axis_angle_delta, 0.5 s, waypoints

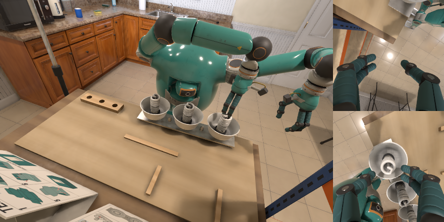R 329 219 1078, 0 0 -100, 92 -38 0, 56, tips 0 -38 146, 12 35 147, -12 35 146. L 315 435 1064, -1 0 -100, -94 -34 1, 55, tips 0 36 146, 12 -36 147, -12 -36 146. Base. Camera 878 64 1462, -74 -14 -65, -26 96 9

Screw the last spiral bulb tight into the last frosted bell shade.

right position: 10.0 -4.2 1.2; rotation: -0.96 0.27 0.09 0.2; gripper: 5.6; thumb: 0.0 0.1 0.0; index: 0.0 0.1 0.0; middle: 0.0 0.1 0.0
left position: 0.0 0.0 0.0; gripper: 5.5; thumb: 0.0 0.0 0.0; index: 0.0 0.0 0.0; middle: 0.0 0.0 0.0
base: 0.0 0.0 0.0
